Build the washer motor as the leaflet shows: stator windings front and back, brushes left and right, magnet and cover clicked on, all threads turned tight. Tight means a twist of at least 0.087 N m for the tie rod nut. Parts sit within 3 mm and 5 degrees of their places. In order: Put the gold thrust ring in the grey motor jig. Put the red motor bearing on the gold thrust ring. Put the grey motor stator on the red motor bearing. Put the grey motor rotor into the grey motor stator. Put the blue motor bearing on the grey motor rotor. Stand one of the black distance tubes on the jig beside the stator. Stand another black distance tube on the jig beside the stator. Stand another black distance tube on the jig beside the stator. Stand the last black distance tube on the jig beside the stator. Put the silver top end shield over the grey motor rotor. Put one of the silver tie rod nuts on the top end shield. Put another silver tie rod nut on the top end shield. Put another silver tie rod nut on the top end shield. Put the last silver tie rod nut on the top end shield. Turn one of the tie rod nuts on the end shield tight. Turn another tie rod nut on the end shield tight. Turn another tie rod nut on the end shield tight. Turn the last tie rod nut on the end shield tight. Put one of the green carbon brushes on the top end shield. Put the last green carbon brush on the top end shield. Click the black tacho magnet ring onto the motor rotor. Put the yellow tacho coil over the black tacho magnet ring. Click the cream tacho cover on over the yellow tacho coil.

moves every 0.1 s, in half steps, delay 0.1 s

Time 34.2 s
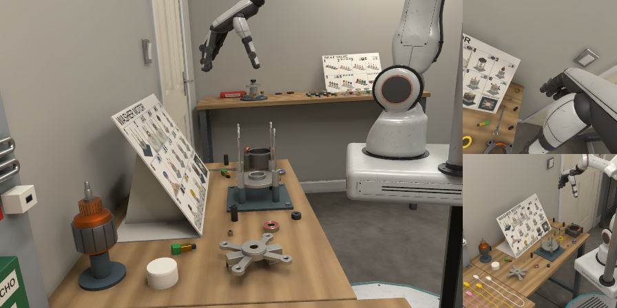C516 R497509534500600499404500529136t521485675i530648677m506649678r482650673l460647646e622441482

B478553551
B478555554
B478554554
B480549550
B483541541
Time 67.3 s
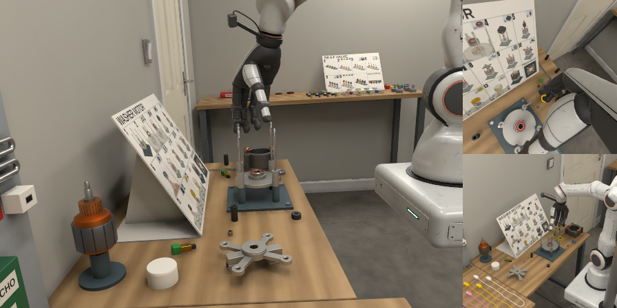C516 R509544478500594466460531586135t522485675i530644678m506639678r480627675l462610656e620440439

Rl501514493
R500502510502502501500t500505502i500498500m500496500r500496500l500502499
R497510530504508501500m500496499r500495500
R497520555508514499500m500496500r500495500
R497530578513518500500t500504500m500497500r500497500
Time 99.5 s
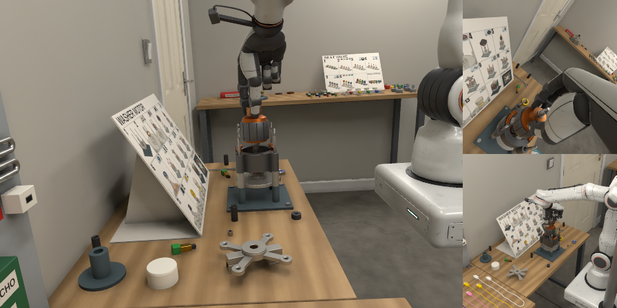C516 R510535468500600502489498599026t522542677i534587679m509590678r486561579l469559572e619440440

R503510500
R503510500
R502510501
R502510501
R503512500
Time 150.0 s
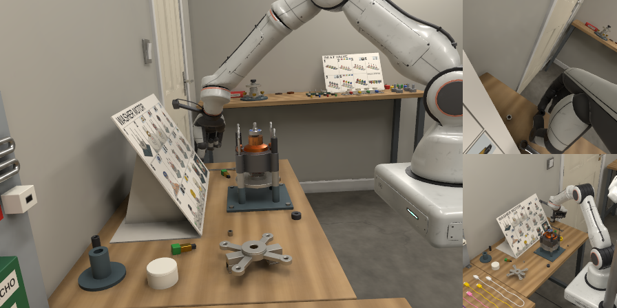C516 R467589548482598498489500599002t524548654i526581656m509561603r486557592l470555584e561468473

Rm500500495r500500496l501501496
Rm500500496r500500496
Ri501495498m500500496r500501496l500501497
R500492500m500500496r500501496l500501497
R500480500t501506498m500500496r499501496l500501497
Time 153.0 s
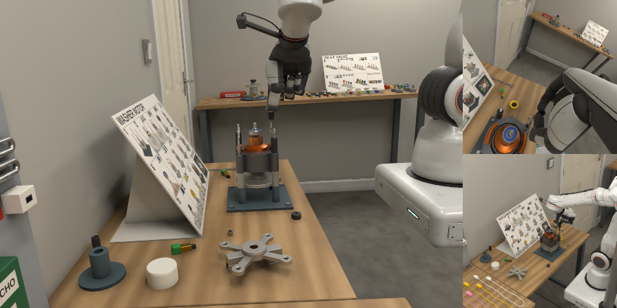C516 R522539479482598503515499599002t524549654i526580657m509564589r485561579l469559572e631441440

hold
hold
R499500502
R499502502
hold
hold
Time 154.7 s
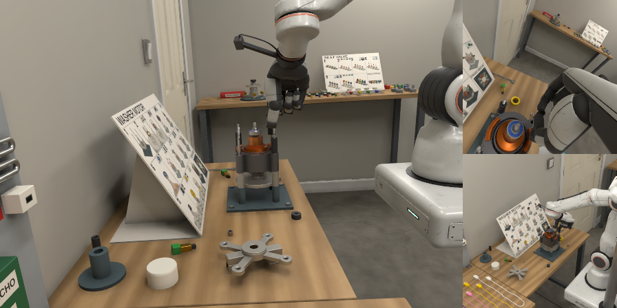C516 R522550479484599505515498599002t524549654i526580657m509564589r485561579l469559572e624440440

R500524500
R502518501
hold
hold
R500498500
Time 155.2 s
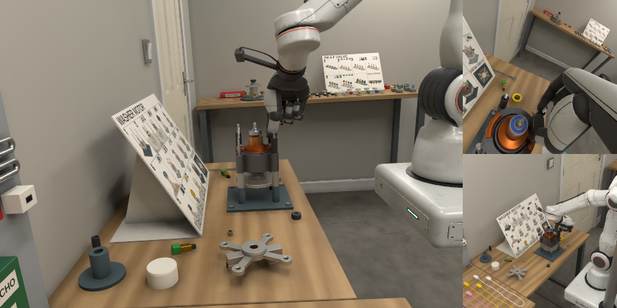C516 R522555479484599505515498599002t524549654i526580657m509564589r485561579l469559572e621440440

hold
Rt501504498i500496498
Rt500501499i500499499
Rt500499500i500501500
Rt500499500i500501500
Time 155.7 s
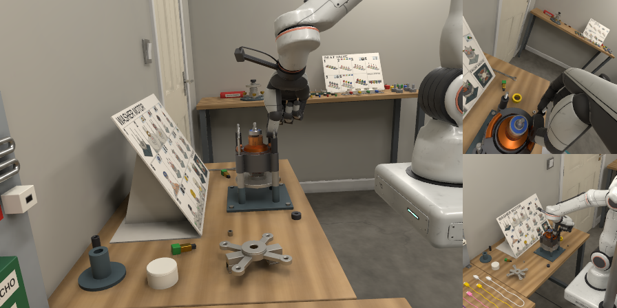C516 R522555479484599505515498599003t524548654i526581657m509564589r485561579l469559572e621440440

Rt500498500i500502500
Rt500497500i500502500
Rt500494500i499507500m500499502r500499502l500499502
Ri499509500m500499508r500500505l500500504
Ri499507500m500499508r500497508l500499505
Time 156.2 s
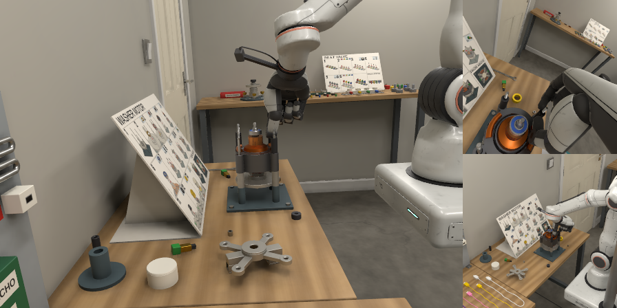C516 R522555479484599505515498599010t524543654i525587657m509563591r485561581l468559574e621440440

Rt500499501m500500509r500499504l502497508
Rm500499508r501496506
Rr500498507l501499503
Rm500500503r500498505l500500503
Rm500500502r500500503
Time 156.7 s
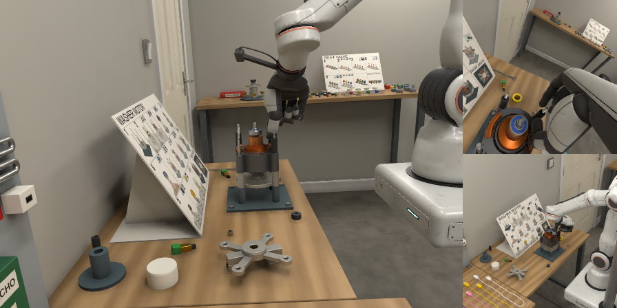C516 R522555479484599505515498599014t524541655i525592657m509561604r486556592l470556582e621440440

Rr500501501
Rm500500501
R500496500
R500484500
R500468500
R500448500
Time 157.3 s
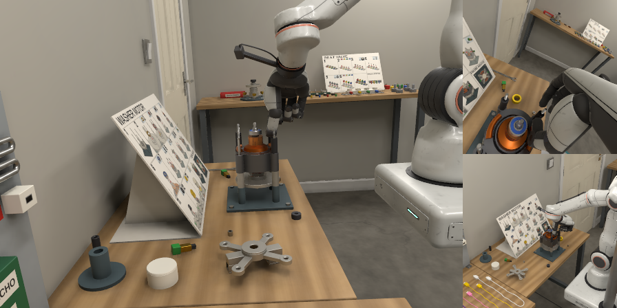C516 R522553479484599505515498599014t524541655i525592657m509561605r486557593l469556584e622440440

R498436496
R481442476500500503500
R463460453501500506500
R446478432502502507500l501499500
R436490422504502508500
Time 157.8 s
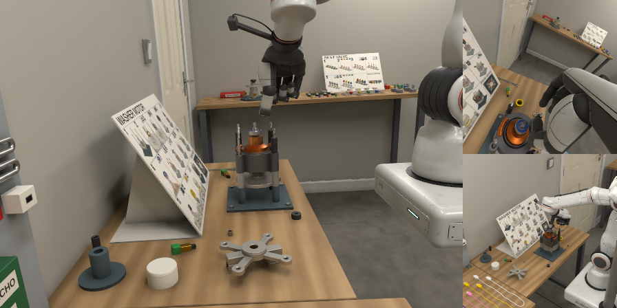C516 R516539472481598506516497599014t524541655i525592657m509561605r486557593l469556584e626440441

R432502417503500510500
R432512417500500510500
R433520418500500510500
R433526418500500510500
R433530418500498510500
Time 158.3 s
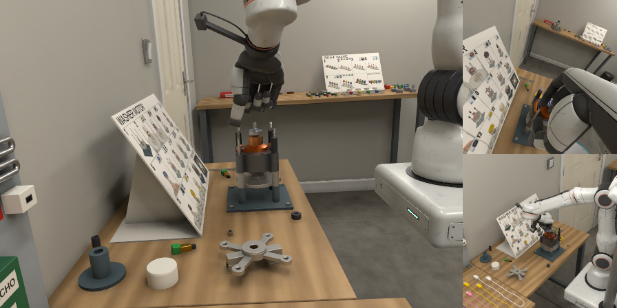C516 R498541449473596510518495598014t524541655i525592657m509561605r486557593l470555584e607440437

R435532420500498510500
R437534421500500510500
R437534421500500510500
R437534421500498510500
R437534421500498510500
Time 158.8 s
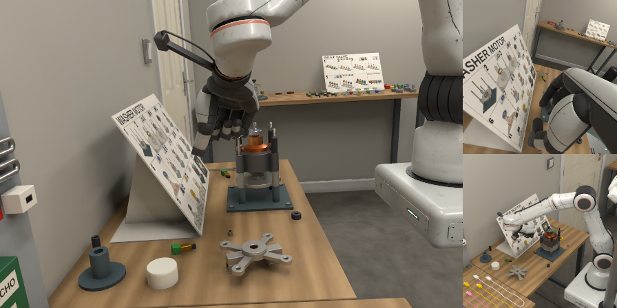C516 R479550427466593512519494598014t524541655i525592657m509561605r486557593l470555584e586446426

R437534424500500510500
R436536422499500512500
R434538424499498512500
R432538430500498510500
R424542441498498509500
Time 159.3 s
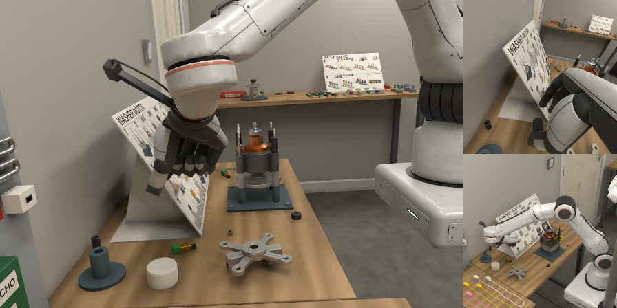C516 R462560406459590514520494598014t524541655i525592657m509561605r486557593l470555584e569459412

R418548457497496510500
R416550490494494511500
R416550523494494511500
R421552546494494508500
R434552553494494505500
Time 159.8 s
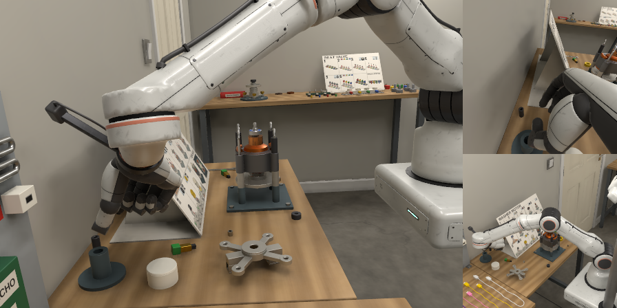C516 R439573401452587511518498598014t524541655i525592657m509561605r486557593l470555584e554477405

R454544548
R475532534498496503500
R490518520
hold
R502498501500500500500
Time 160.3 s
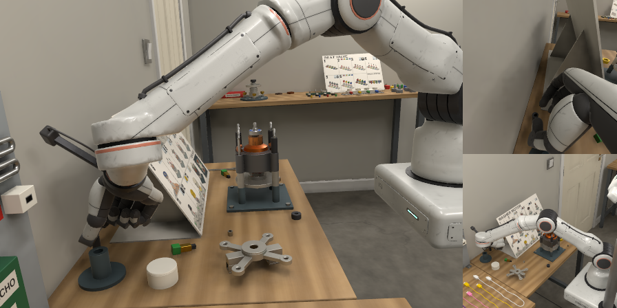C516 R430583409451587507515500599014t524541655i525592657m509561605r486557593l470555584e547484408

R502498501
hold
hold
hold
R503496502
hold
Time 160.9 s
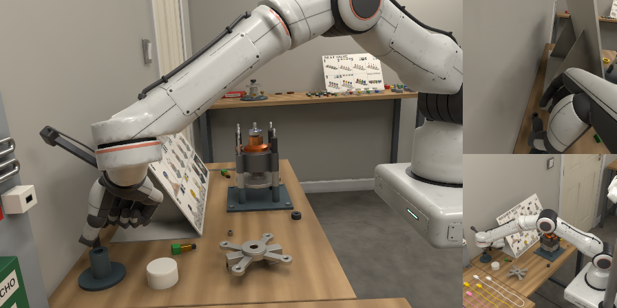C516 R430583410451587507515500599014t524541655i525592657m509561605r486557593l470555584e547484408

R502496504
hold
hold
hold
R498510503
R492522504
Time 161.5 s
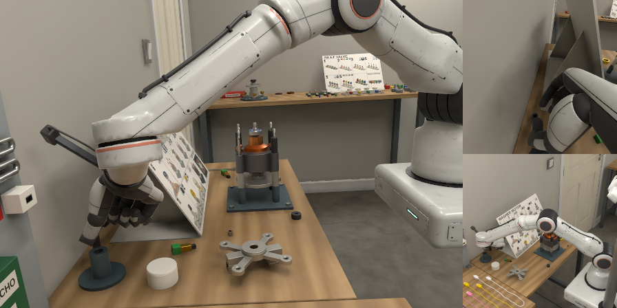C516 R430582410451587507515500599014t524541655i525592657m509561605r486557593l470555584e547483409

R489528504
R489520504
R492514504
R493508502
hold
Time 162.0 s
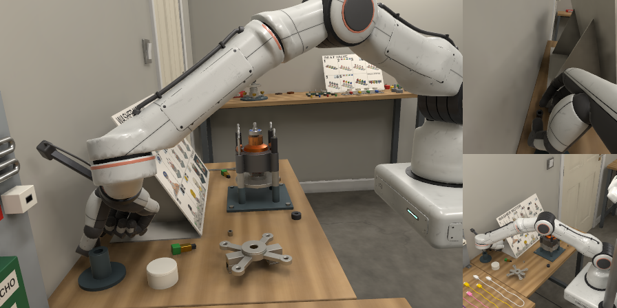C516 R427588410451587507515500599014t524541655i525592657m509561605r486557593l470555584e544489408

R500498503
hold
hold
R502498501t500503500i500497500
Rt500505500i500495500
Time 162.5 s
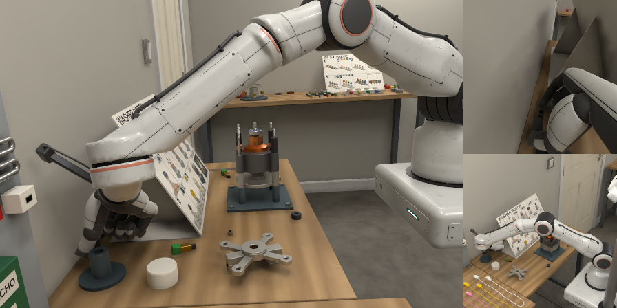C516 R426589411451587507515500599014t524541655i525592657m509561605r486557593l470555584e543489408

Ri500495500
Rt500503500i500494500
Rt500502500i500494500
Rt500502500i501494500
Rt500503500i501494500
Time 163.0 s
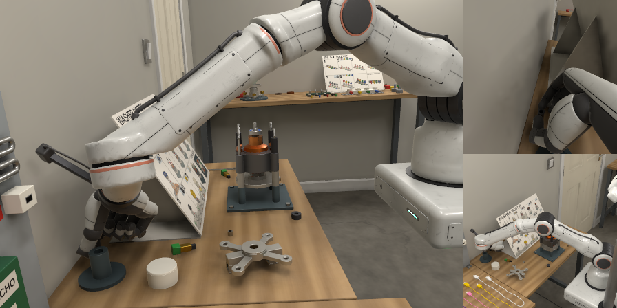C516 R426589411451587507515500599004t524547655i525584657m509561605r486557593l470555584e543489408

Rt500504499i501494499
Rt500501499i500498499
Rt501503498i501497497m500500497r500500498l500501498
Rt501505497i501495496m500499495r500500496l501500496
Rr500500496l501501496
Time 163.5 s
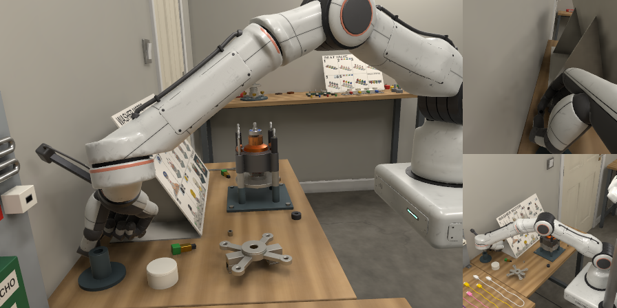C516 R426589411451587507515500599002t524548655i526580657m509562604r486557592l470556583e543489408

Rt501506498i501494498m500500495r500500496l501501496
Rm500500495r500500496l501501496
Rr500501496
Rm500500496r500501496l500501497
Rm500500496r500501496l500501497
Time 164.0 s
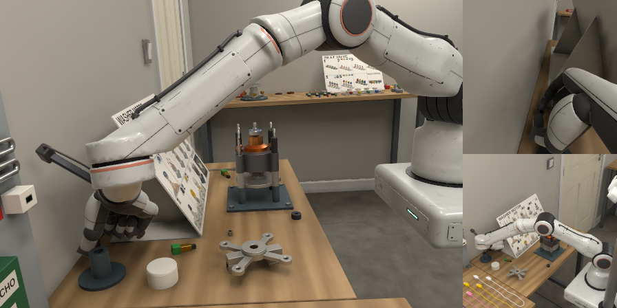C516 R426589411451587507515500599000t525549654i526580657m509561596r486557586l470557577e543489408

R502496501
R502484501m500501497r499501497l500501497
R503470500
R515458494499506502500m500502498r499502498l500501498
R529452484499514502500
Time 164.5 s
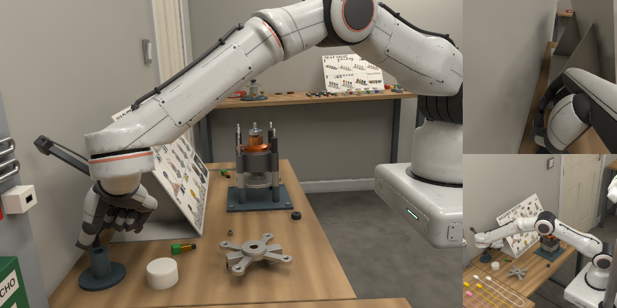C516 R427585410450587507516501599001t525549654i526580657m509562591r486559581l469559573e544488408

R551448471500522503500m500502498r500502499
R574446460501530506500
R585444463502536504500
R584448477506536499500
R584450505504536498500
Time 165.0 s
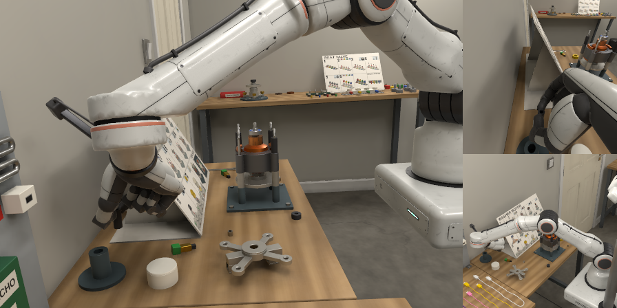C516 R444571402451585520540501592002t525549654i526580657m509564589r486560580l469559572e551481404

R579452534502536497500
R574452558501536496500
R572458568501536496500
R568460573500536497500
R566460576500536497500
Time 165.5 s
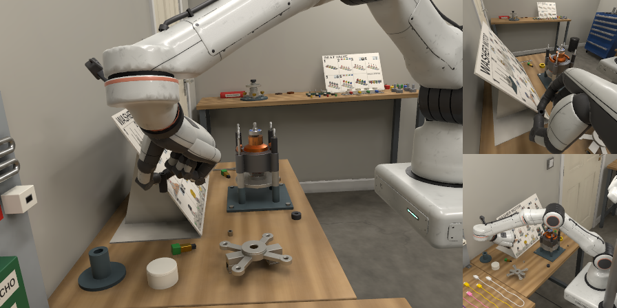C516 R464558415461585535566499575002t525549654i526580657m509564589r486560580l469559572e557471408

R565460580500538497500
R565460580500538497500
R564462578500538497500
R564462578500540497500
R563462579498540499500
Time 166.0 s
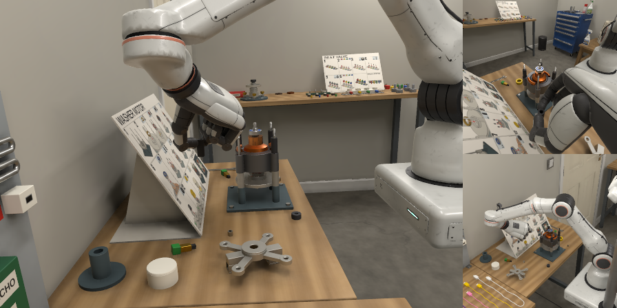C516 R482548436475586544587500549002t525549654i526580657m509564589r486560580l469559572e563461419

R562464578498538499500
R560468574500538497500
R556472572501536498500
R546484559500528500500
R532496541500520500500
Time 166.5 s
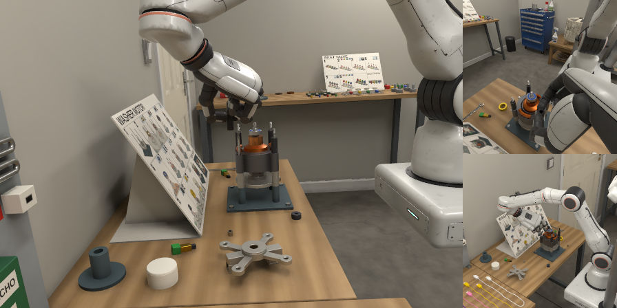C516 R498539455490587548598501518002t525549654i526580657m509564589r486560580l469559572e569454430

R517502520501512498500
R507500508
hold
hold
R502508501
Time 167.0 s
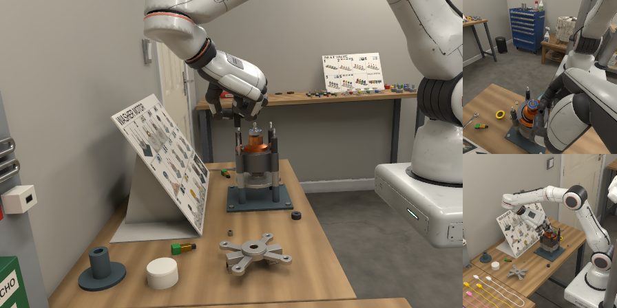C516 R501539459494587549599501511002t525549654i526580657m509564589r486560580l469559572e570453433

R502516501
R502518501
R503518502
R504528501500500500500
R503540500
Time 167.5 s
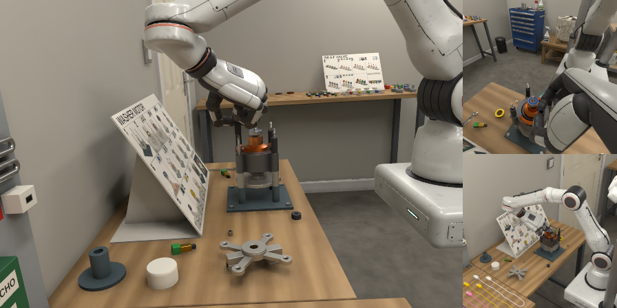C516 R501544459494587549599500511002t525549654i526580657m509564589r486560580l469559572e569454433

R502546501
R502542501
R502532501
R502520501
hold
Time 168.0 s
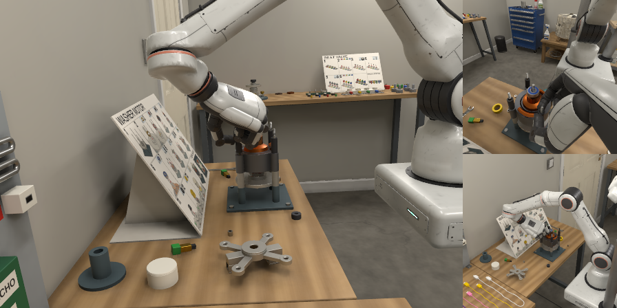C516 R501555459495587550599500511002t525549654i526580657m509564589r486560580l469559572e565457432

R503500502
hold
R502498501
Rt501504498i500496498
Rt500501499i500499499
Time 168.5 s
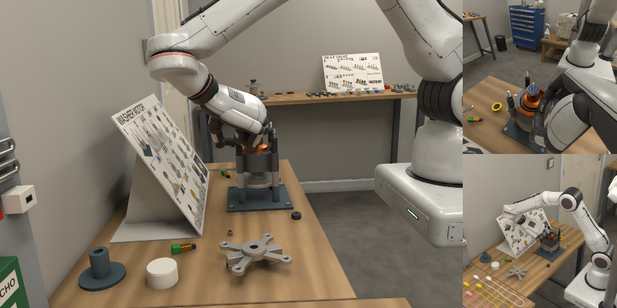C516 R501556459495587549599500511002t525549654i526580657m509564589r486560580l469559572e565457432

Rt500499500i500501500
Rt500499500
Rt500498500i500502500
Rt500497500i500502500
Rt500495500i499507500m500499503r500499502l500499502
Rt500497500m500499508r500498506
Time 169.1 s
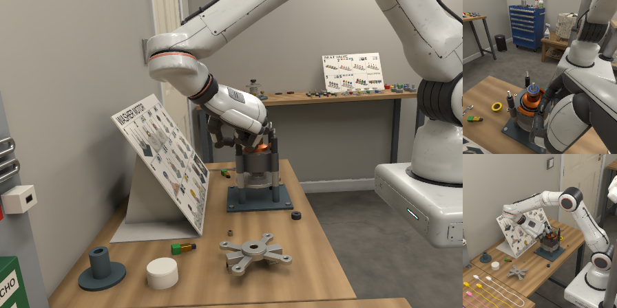C516 R501556459495587549599500511006t524546654i526583657m509564589r486560580l469559572e564457432

Rt500500501m500499508r500498505l501497507
Rt500502500m500500509r500498509l501498505
Rm500499508r500499507l501497505
Rm500499507r500499506l501498504
Rm500500503
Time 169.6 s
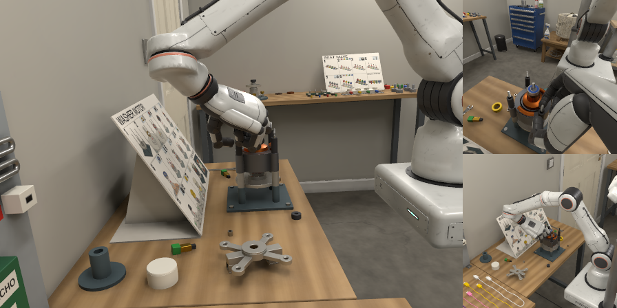C516 R501556459495587549599500511010t524545655i525589657m509563601r486557590l469556579e564457432

Rm500500502r500500502l501500502
R502496501l500501502
R502486501
R503474500l500501502
R503460500
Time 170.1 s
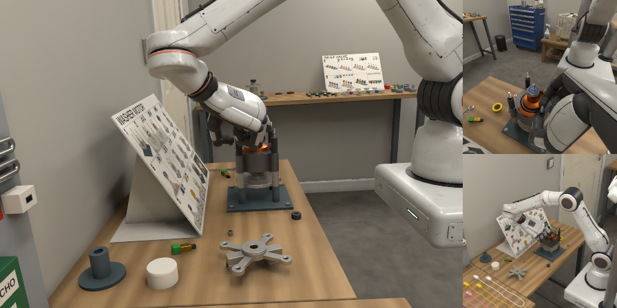C516 R501554459494587549599500511009t524545654i525589657m509562605r486557594l470555584e565457432

R502452501
R503456502
R503466502
R502480501
hold
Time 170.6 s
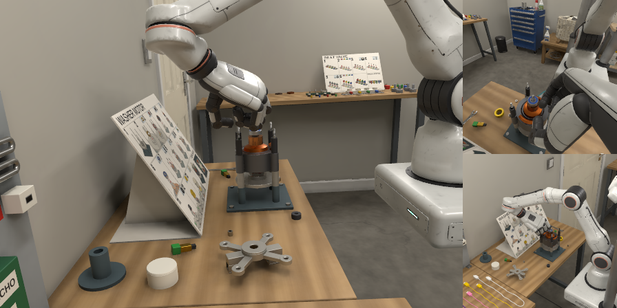C516 R501543459494587549599500511009t524545654i525589657m509562605r486557594l470555585e569454433

hold
hold
hold
hold
R502502491498492499500t500494500i499505499
R501508478497484500500t499488501i498511499
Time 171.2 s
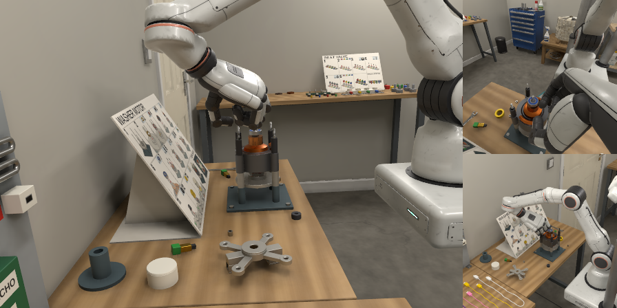C516 R501543459494587549599500511009t524545654i525589657m509562605r486557594l470555585e569454433

R501514466496476499500t498485507i497515506
R501516458494468498500t498489506i498510506
R505520456492466497500
R508522456492466497500t499498501
R508524456492464497500
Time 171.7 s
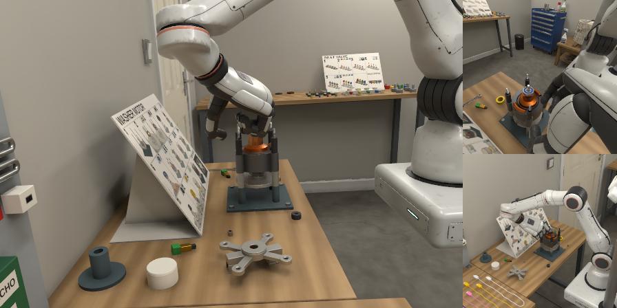C516 R500548449485589543594499534033t522529661i522604662m509562605r486557594l470555585e573452429

R508522456492464497500
R509522457492466497500
R508522459492466497500
R508524456494464495500
R508524456494466495500
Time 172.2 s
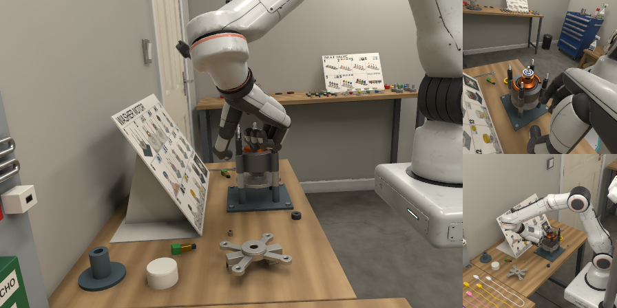C516 R501555436475592531577499563033t522528661i522604662m509562606r486557594l470555585e580449425

R507522458494466495500
R505522459494464495500
R507524458495464494500
R507524458495466494500
R505522456495466494500
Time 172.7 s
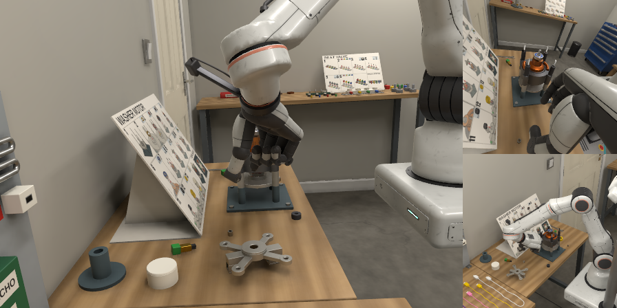C516 R503562423472594518552499586033t522528661i522604662m509562606r486557594l470555585e585448422

R504522458495466494500
R505524459496464492500
R504524458498464493500
R505524456498464493500
R505524456498466493500
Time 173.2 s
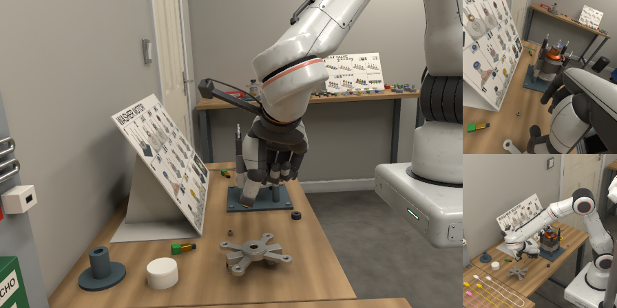C516 R504569410475596506521499598033t522528661i522604662m509562606r486557594l470555585e587447420

R503524455498466493500
R503526455498464493500
R503526460498466493500
R501526461499468494500
R503524470501476496500
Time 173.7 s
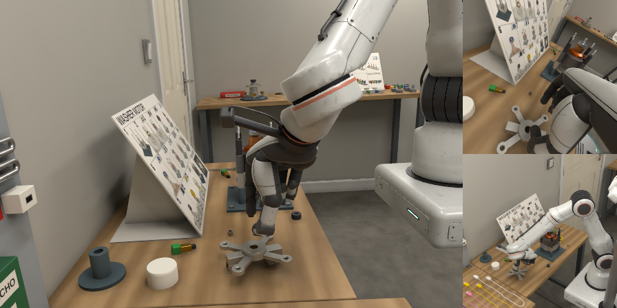C516 R505577397481598498488500599033t522528661i522604662m509562606r486557594l470555585e588448416

R501520481500484497500
R500510493498490499500
hold
hold
R497510500497502500500
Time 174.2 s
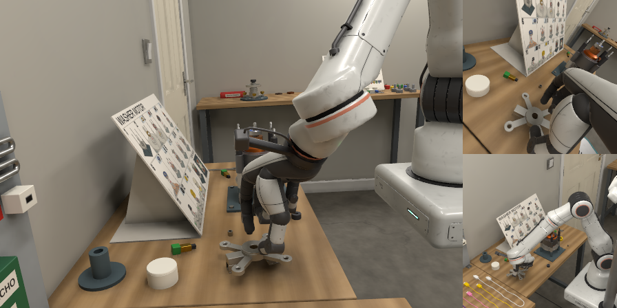C516 R505582392484599496474500597033t522528661i522604662m509562606r486557594l470555585e587449414

R494522498
R494526498
R497522500
R499516502
R499512502
